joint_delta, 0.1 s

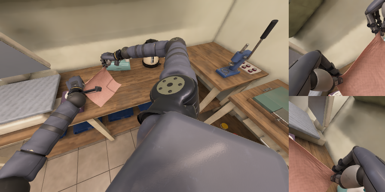R joints 64 80 -82 82 -33 11 118, 615 -499 170, 48 11 -87, 85 19 49, 0, tips 13 38 125, 23 48 125, 3 52 128, -12 47 122, -28 49 110. L joints 66 -12 -87 63 -5 -41 77, 616 -287 171, 50 -35 -79, -64 46 -61, 0, tips 15 -42 125, 19 -51 126, 4 -46 124, -12 -47 122, -28 -49 109. Torso joints 675. Camera 82 -67 617, 25 -54 -80, -91 -42 0

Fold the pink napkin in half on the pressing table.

R441449554437551506425500t504527489i497490496m501489494l500500500 L487476502413496562501500t502478490i501516494m500504498r500500500l500499500
